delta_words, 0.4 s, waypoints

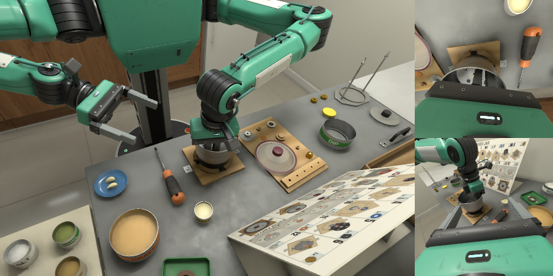R -128 368 383, 94 26 -23, -23 0 -97, 110. L 38 487 384, -1 100 0, -98 -1 -18, 8. Base. Camera 550, 4 74 67, 100 -6 0

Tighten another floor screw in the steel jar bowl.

R right 0 L right 1 cw 35 tipright 1 open 15 B500500500
